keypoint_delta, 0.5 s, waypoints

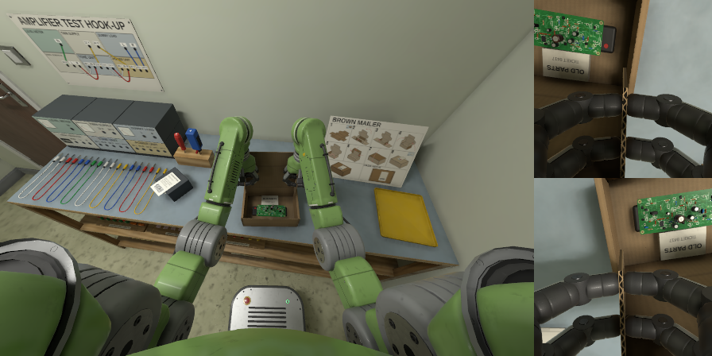R 117 597 403, 0 100 0, -99 0 15, 0, tips 18 -7 130, 18 6 131, -18 7 130, -18 -7 131. L -87 597 409, 0 100 0, -100 0 -10, 0, tips 19 7 130, 18 -7 131, -18 -7 131, -18 7 130. Base. Camera 784, 0 81 58, 100 0 0

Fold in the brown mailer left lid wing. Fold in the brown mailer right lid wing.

R496522438502491568502489569t500516485i500472475m500473476r500529476 L500522438502492567502490569t500483486i500528475m500528477r500471476 B500500500
